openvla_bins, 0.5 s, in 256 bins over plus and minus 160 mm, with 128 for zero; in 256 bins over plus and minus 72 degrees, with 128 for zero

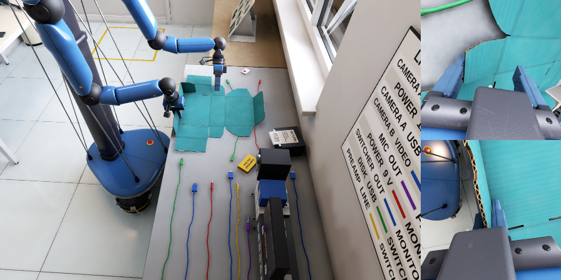R -160 -126 1375, 11 47 87, 99 -2 -12, 7. L 39 -289 1502, -3 94 33, -3 33 -94, 79. Base. Camera 1720, 1 -66 -75

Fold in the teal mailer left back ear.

128 130 130 127 128 129 0 129 128 126 129 128 128 184 128 128 128
